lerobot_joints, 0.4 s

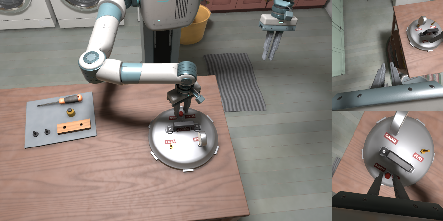R joints 90 24 -85 98 -89 95 57, 601 -68 73, 0 0 -100, 31 -95 0, 36. L joints 127 65 -100 126 -79 84 53, 517 310 249, 34 -11 -93, -16 -99 6, 18. Torso joints 572. Base. Camera 1210 -301 1109, -52 14 -85, 22 97 3
{"right_j1.pos": 90.2, "right_j2.pos": 23.8, "right_j3.pos": -85.2, "right_j4.pos": 98.1, "right_j5.pos": -89.2, "right_j6.pos": 94.9, "right_j7.pos": 56.6, "right_grip.pos": 28, "left_j1.pos": 126.7, "left_j2.pos": 65.0, "left_j3.pos": -100.3, "left_j4.pos": 126.0, "left_j5.pos": -78.8, "left_j6.pos": 84.1, "left_j7.pos": 52.9, "left_grip.pos": 14, "t1.pos": 572.4, "forward.pos": 0.0, "left.pos": 0.0, "turn_left.pos": 0.0}

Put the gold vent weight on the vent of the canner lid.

{"right_j1.pos": 93.0, "right_j2.pos": 29.8, "right_j3.pos": -83.8, "right_j4.pos": 105.4, "right_j5.pos": -89.1, "right_j6.pos": 96.4, "right_j7.pos": 62.9, "right_grip.pos": 26, "left_j1.pos": 126.7, "left_j2.pos": 64.9, "left_j3.pos": -100.3, "left_j4.pos": 126.1, "left_j5.pos": -78.7, "left_j6.pos": 84.1, "left_j7.pos": 53.1, "left_grip.pos": 14, "t1.pos": 572.3, "forward.pos": 0.0, "left.pos": 0.0, "turn_left.pos": 0.0}
